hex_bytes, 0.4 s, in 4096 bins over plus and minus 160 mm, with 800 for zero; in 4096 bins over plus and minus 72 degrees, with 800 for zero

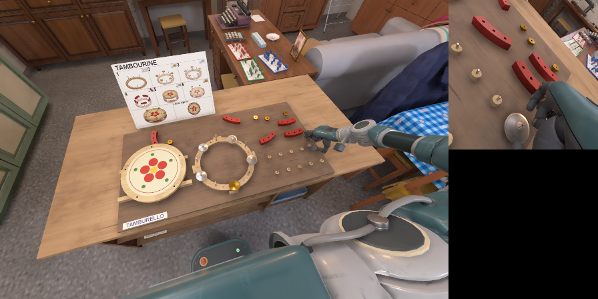R 411 649 434, -1 100 1, -58 -2 82, 31, tips 16 15 108, 16 79 108, 7 44 74, -10 40 66, -21 39 60. Base. Camera 680, 0 84 54, 100 0 0

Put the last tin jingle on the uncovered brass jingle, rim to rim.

8057FC899800800800ACC800800800800800800800800800800800800800800800800800800
